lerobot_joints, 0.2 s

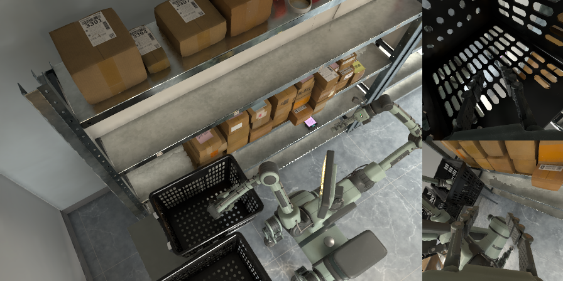R joints 2 106 53 112 150 -85 42, 339 -209 1214, 27 66 -70, 27 -75 -61, 65. L joints 146 4 119 118 -121 -96 -20, 385 334 961, 29 -74 -61, 86 -8 50, 40. Torso joints 288. Camera -77 695 2669, 41 -21 -89, -51 -86 -4
{"right_j1.pos": 2.1, "right_j2.pos": 106.1, "right_j3.pos": 53.1, "right_j4.pos": 111.9, "right_j5.pos": 150.3, "right_j6.pos": -85.3, "right_j7.pos": 41.6, "right_grip.pos": 56, "left_j1.pos": 146.4, "left_j2.pos": 4.0, "left_j3.pos": 119.4, "left_j4.pos": 118.5, "left_j5.pos": -121.1, "left_j6.pos": -95.8, "left_j7.pos": -20.0, "left_grip.pos": 35, "t1.pos": 288.1}

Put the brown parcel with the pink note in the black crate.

{"right_j1.pos": 2.3, "right_j2.pos": 93.7, "right_j3.pos": 52.5, "right_j4.pos": 118.4, "right_j5.pos": 150.5, "right_j6.pos": -76.9, "right_j7.pos": 37.6, "right_grip.pos": 22, "left_j1.pos": 147.8, "left_j2.pos": 3.2, "left_j3.pos": 117.8, "left_j4.pos": 117.5, "left_j5.pos": -121.8, "left_j6.pos": -97.0, "left_j7.pos": -19.5, "left_grip.pos": 0, "t1.pos": 288.2}
